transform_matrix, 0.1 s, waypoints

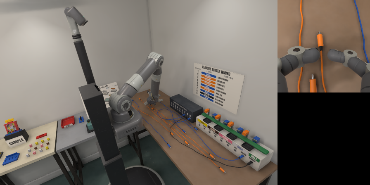R 508 420 46, 22 68 -70, 97 -16 15, 13, tips 0 -19 158, 30 125 157, 0 17 161, -30 124 157. Base. Camera -148 -779 882, 36 82 -45, 88 -46 -14
matrix: 0.010 0.975 0.223 0.508 0.719 -0.162 0.676 0.420 0.695 0.154 -0.702 0.046; gripper: 0.013; thumb: 0.000 -0.019 0.158; index: 0.030 0.125 0.157; middle: 0.000 0.017 0.161; ring: -0.030 0.124 0.157
base: 0.000 0.000 0.000

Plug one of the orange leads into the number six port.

matrix: 0.010 0.983 0.183 0.513 0.795 -0.119 0.595 0.443 0.607 0.140 -0.783 0.023; gripper: 0.014; index: 0.030 0.124 0.157; middle: 0.000 0.017 0.160
